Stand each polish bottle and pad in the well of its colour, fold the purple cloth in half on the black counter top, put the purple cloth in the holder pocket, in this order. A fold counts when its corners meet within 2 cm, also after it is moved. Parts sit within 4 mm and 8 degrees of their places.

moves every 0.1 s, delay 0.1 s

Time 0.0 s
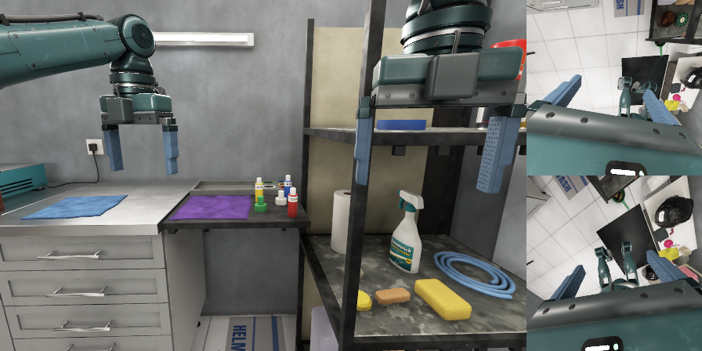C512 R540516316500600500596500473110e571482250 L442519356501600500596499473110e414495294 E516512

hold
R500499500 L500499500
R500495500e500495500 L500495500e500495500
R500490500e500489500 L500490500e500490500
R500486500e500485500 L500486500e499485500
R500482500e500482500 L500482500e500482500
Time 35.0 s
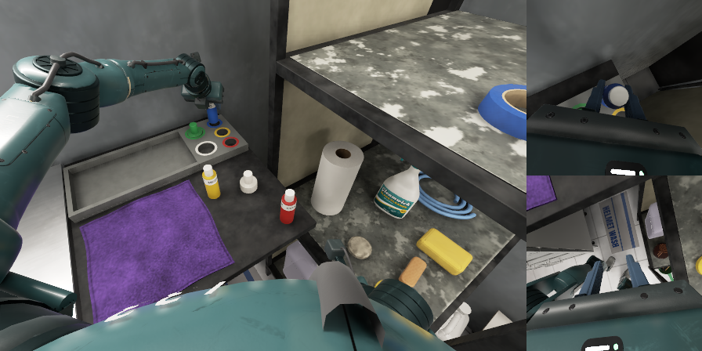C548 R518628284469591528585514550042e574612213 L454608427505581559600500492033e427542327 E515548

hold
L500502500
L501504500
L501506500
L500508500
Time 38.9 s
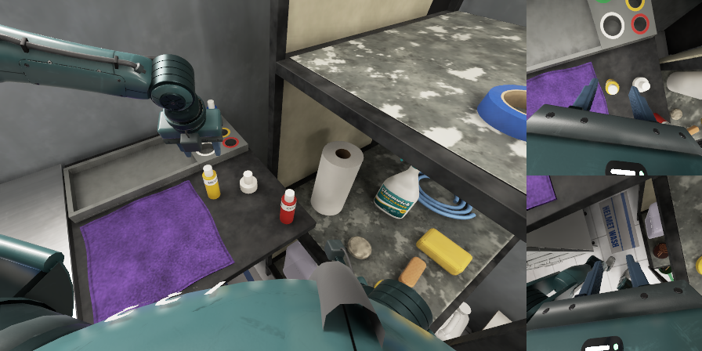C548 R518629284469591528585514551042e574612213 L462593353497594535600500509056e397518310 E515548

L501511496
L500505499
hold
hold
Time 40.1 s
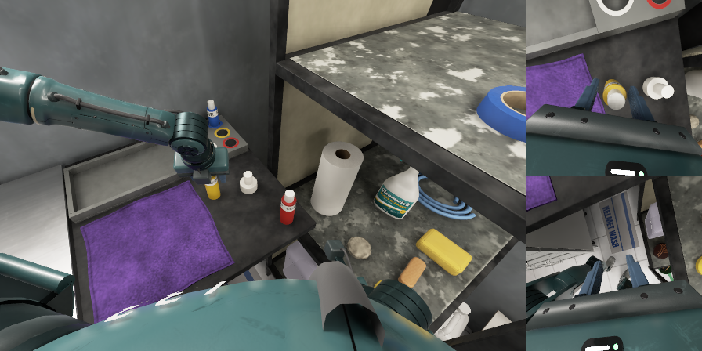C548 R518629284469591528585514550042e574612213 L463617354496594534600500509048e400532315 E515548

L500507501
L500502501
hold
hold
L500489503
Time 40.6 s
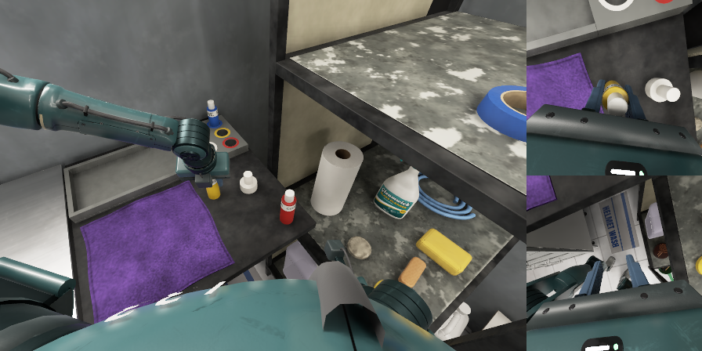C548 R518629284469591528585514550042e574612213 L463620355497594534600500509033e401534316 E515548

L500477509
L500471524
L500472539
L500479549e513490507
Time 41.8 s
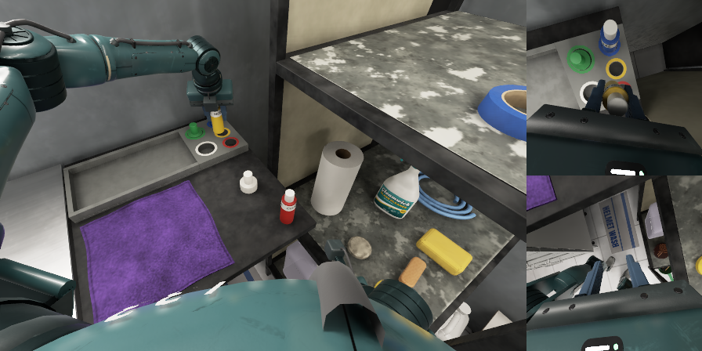C548 R518628284469591528585514550042e574612213 L462603405497594533600500510033e423534326 E515548

L500515515
L500511506
L500505502501500500500
L500502500
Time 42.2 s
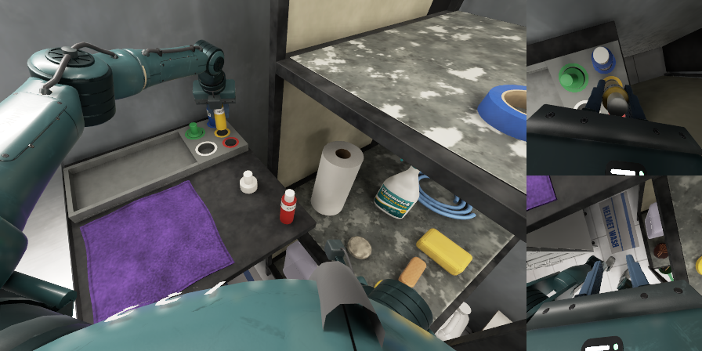C548 R518628284469591528585514550042e574612213 L462608413497594534600500510033e433541328 E515548

hold
hold
L500504497
L501508495
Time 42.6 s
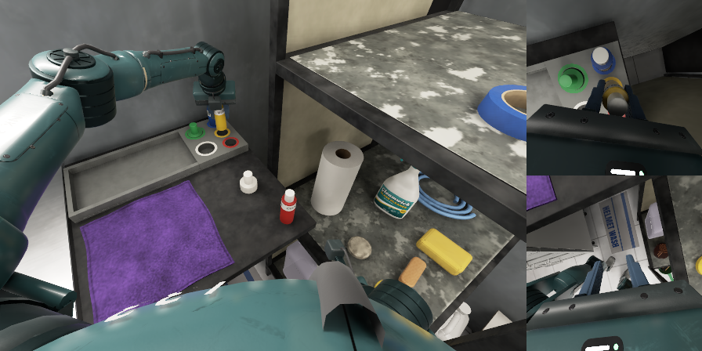C548 R518628284469591528585514550042e574612213 L462608414497594534600500510033e433541328 E515548

L500510497e500500500
L500510499
L500511500
L500513500
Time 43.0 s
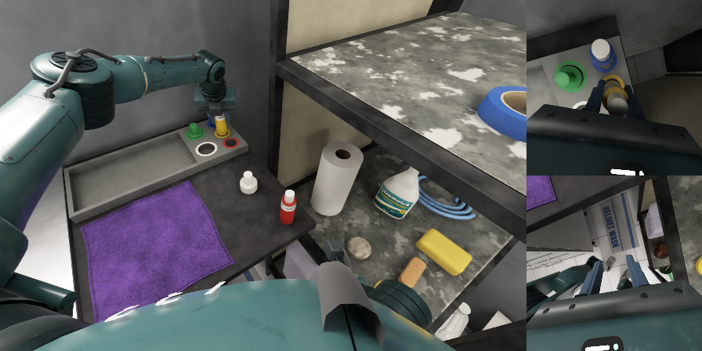C548 R518629284469591528585514550042e574612213 L462613412497594534600500510033e433542328 E515548

L501512499
L501508499
hold
hold
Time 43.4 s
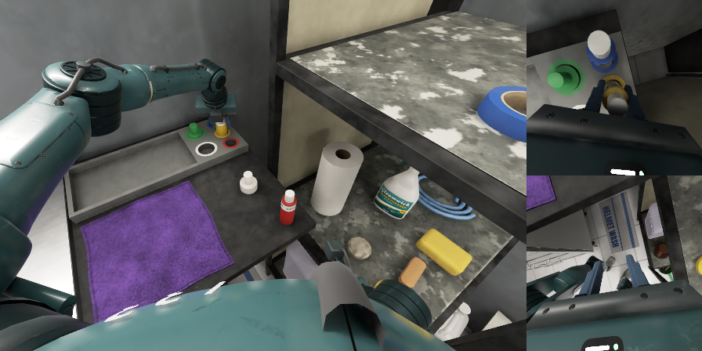C548 R518629284469591528585514550042e574612213 L462618412496594534600501510033e434545328 E515548

hold
L501499499500500500523
hold
L501499499499500499500
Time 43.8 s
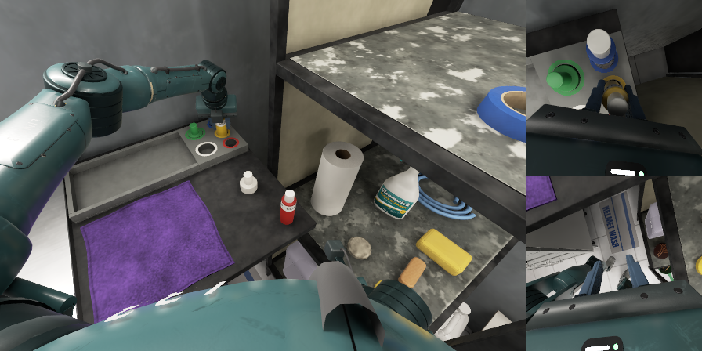C548 R518629284469591528585514550042e574612213 L462618412496594535600501510033e434545328 E515548

hold
hold
L501499499500500500500
hold
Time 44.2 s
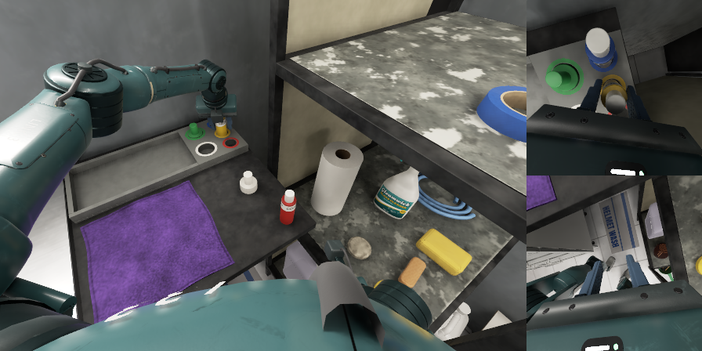C548 R518629284469591528585514550042e574612213 L462618412497594534600500509042e434545328 E515548

hold
hold
hold
L500490494
L501481486
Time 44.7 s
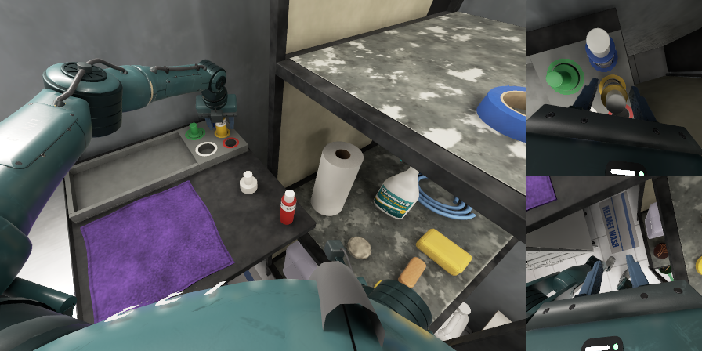C548 R518629284469591528585514550042e574612213 L462618412497594534600500510056e434545328 E515548

L502481472500502500500
L503486459499503500500
L505489451499508499500e462477488
L508491447499514499490
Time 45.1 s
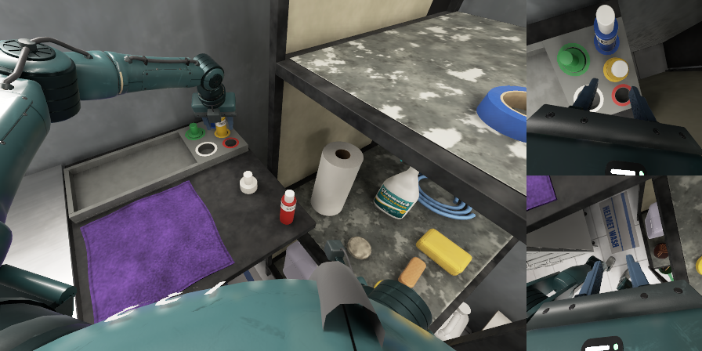C548 R518629284468591528585514551042e574612213 L463610401497594534600500507056e420536325 E515548

L513492446499517500500
L518492448499517500500
L525492451499517500500
L532492455499518500500e498492498
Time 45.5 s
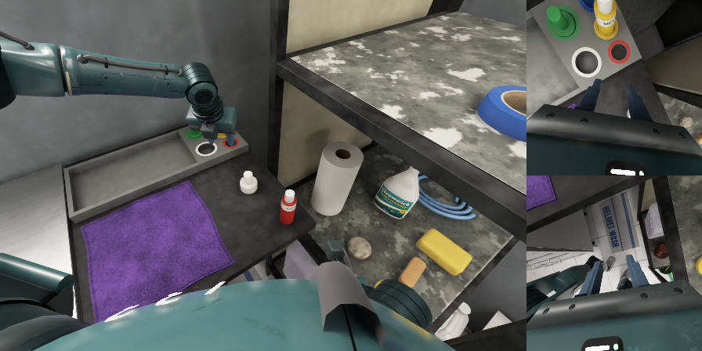C548 R518629284468591528585514551042e574612213 L469606378505594534599500484046e407530319 E515548

L533496460499516500500e508493503
L532504465499513500500
L523511476500508500500
L512517489
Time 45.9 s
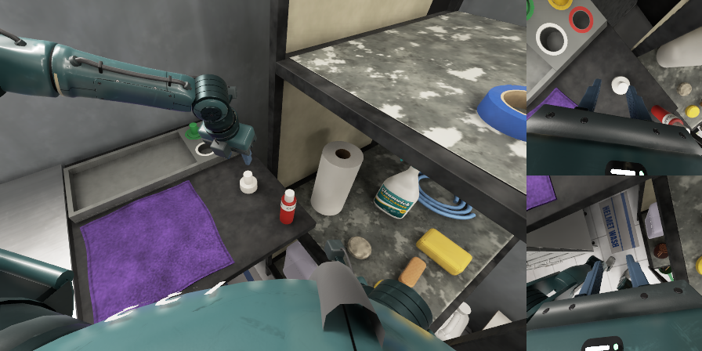C548 R518629284469591528585514551042e574612213 L483604360513594532592500461046e409527320 E515548

L505515497
L501507500
L500502500
hold
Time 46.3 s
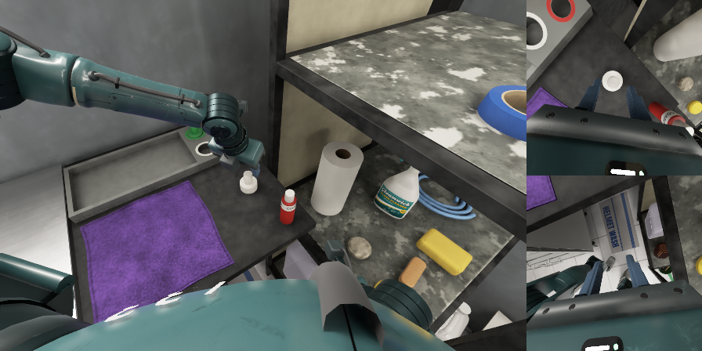C548 R518629284469591528585514550042e574612213 L486610357514594532591501459046e412530322 E515548

hold
L501508503
L501516506
L501520506
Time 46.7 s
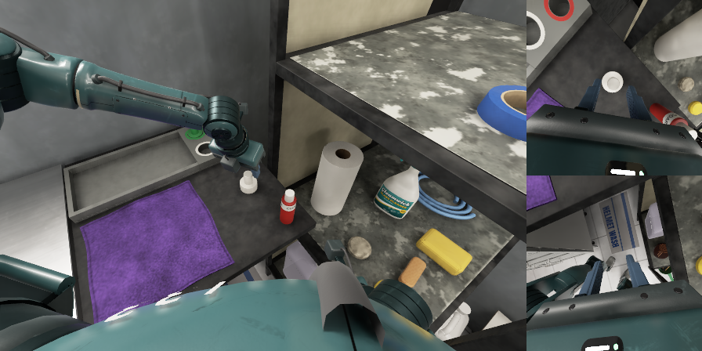C548 R518629284469591528585514550042e574612213 L487611358514594532591500459046e412531322 E515548

L502520504500501500492
L501516503e507506503
L500511502500500500473
L500506500
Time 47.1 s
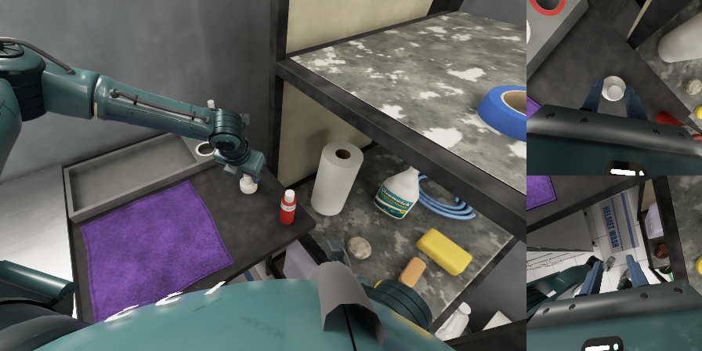C548 R518629284469591528585514550042e574612213 L487620360514594531591501458034e415535323 E515548

L500503500
hold
hold
L497492503
L492483508
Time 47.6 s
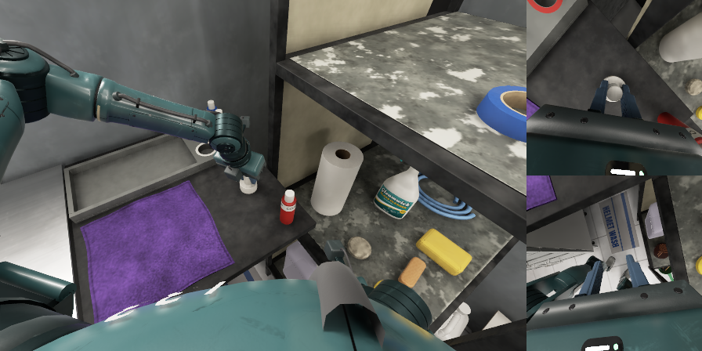C548 R518629284469591528585514550042e574612213 L487621360514594531591500458023e415536324 E515548

L481479519500502500500
L471480528500504500500
L466482533500506499500
L464485535500506500500e482496490
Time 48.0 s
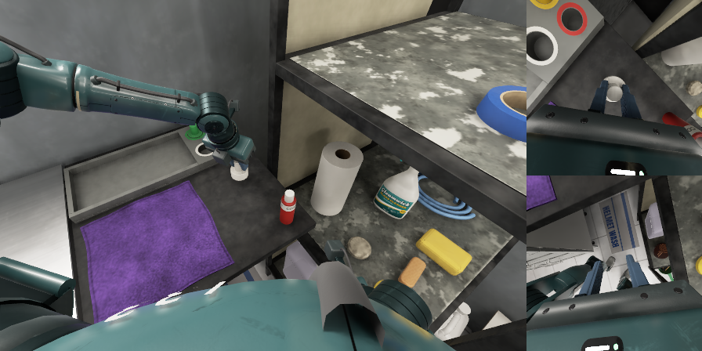C548 R518629284468591528585514551042e574612213 L479613368515594531590500456023e409533320 E515548

L463488536501506500500e488497493
L463491535501506500500
L465496533500506501500
L469502530500505501500
